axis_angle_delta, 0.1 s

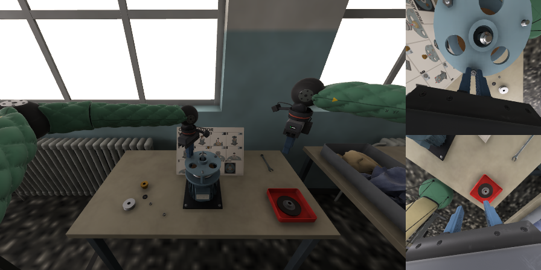R 634 -329 372, 0 0 -100, 77 -64 0, 46. L 759 62 241, 0 0 -100, -86 51 0, 12. Base. Head 0 30. Camera 154 -3 710, 86 0 -51, 0 -100 0

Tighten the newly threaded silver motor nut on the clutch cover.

right position: 0.0 0.0 0.0
left position: 0.1 0.0 0.0; rotation: 0.00 0.00 -1.00 27.1; gripper: 0.0
base: 0.0 0.0 0.0
head: -0.1 0.1
